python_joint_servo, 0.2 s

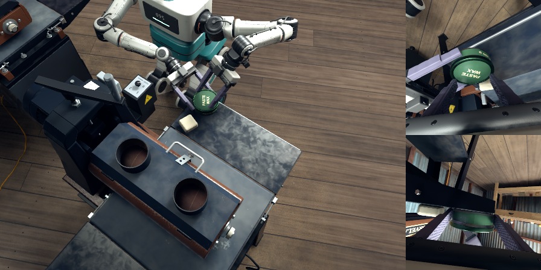R joints 91 -12 -93 91 -146 29 -118, 349 380 844, 20 93 -31, -98 21 0, 105. L joints 70 118 -42 126 119 -70 -5, 356 400 892, 57 -22 -79, 36 93 0, 84. Torso joints 112. Camera 919 786 1914, -36 -26 -90, -58 81 0
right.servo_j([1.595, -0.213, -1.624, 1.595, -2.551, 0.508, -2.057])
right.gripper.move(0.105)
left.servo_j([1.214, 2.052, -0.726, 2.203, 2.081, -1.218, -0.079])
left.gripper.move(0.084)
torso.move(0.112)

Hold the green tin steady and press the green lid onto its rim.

right.servo_j([1.597, -0.212, -1.626, 1.593, -2.548, 0.501, -2.060])
right.gripper.move(0.128)
left.servo_j([1.214, 2.051, -0.723, 2.202, 2.082, -1.220, -0.078])
left.gripper.move(0.124)
